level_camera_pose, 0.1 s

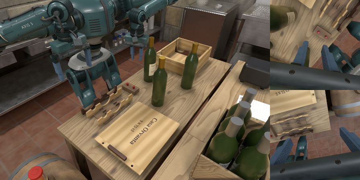R -215 368 564, 1 100 0, -64 0 -77, 110. L 10 472 840, 0 100 1, -94 0 33, 32. Base. Camera 1537, 0 63 77, 100 0 0
R446592391501600500436500423110 L503618460500600501406500533032 B500500500

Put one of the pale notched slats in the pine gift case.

L492629457499600500410499543032
